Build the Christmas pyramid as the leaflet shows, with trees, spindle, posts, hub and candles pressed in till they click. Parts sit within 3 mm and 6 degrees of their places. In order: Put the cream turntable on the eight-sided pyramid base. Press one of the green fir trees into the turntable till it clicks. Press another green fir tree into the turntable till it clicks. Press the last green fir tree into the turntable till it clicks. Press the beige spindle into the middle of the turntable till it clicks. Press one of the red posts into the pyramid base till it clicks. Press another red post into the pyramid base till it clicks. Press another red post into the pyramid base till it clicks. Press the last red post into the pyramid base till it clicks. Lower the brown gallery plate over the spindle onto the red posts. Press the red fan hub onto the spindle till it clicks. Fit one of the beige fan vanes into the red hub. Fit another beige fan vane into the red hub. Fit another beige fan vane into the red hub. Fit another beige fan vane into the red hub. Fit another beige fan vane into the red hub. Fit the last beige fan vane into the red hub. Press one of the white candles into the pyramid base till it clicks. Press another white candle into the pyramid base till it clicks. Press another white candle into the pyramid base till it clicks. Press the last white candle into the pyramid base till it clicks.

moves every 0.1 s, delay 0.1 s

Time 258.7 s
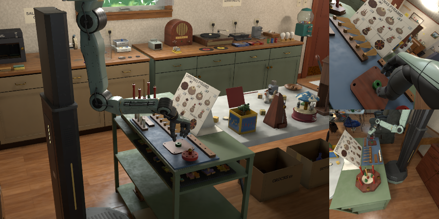C522 R523728697502600504569496572046t519524648i531589650m508589650r487548580e421673691

hold
hold
R500500500
hold
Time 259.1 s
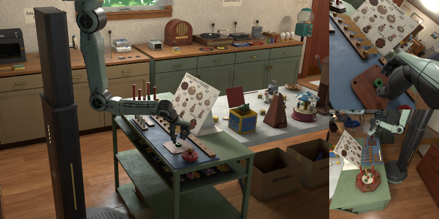C522 R523730697503600503569495572046t519524648i531589650m508589650r487548580e421673691

hold
R500506500
R500512500
R500513500
R500512500499500500500
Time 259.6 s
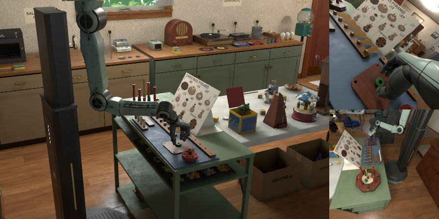C522 R523733697503600503569496572046t519524648i531589650m508589650r487548580e421673691

R500508500
hold
hold
Rt501503500i500498500m500499500
Rt501506500i500494500m500495500
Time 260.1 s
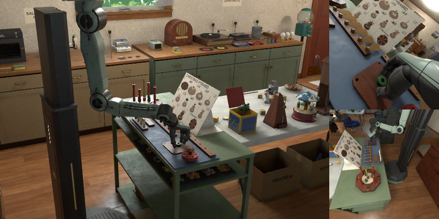C522 R523736697503600502569496572046t519524648i531589650m508589650r487548580e421673691

hold
Rt500504500i500494500m500495500
Rt500503500i500494500m500495500
Rt500503500i500494500m500495500
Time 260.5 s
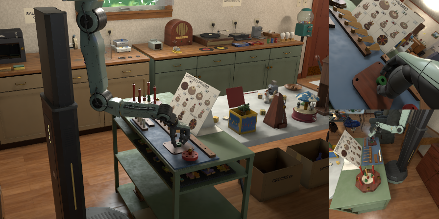C522 R523736697503600502569496572034t520529648i531583650m508584650r487548580e421673691

Rt500503500i500494500m500495500
Rt500499500i500494500m500495500
Ri500499499m500495500
Rm500495500
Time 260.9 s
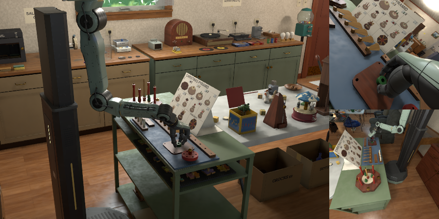C522 R523736697503600502569496572027t520531649i531577651m508578650r487548580e421673691

Rm500495500
Rt500505499i499496499m500499499
Rt501512498i499493499m500497498r500500497
Rt501518496i499491498m500495497r500500496
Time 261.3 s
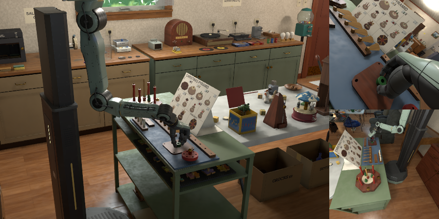C522 R523736697503600502569496572026t520529649i531576649m508574650r487548580e421673691

Rt501514497i499493499m500495498
R500497500t501514497i499492498r500500497
R500493500r500500497
R500487500r500500497
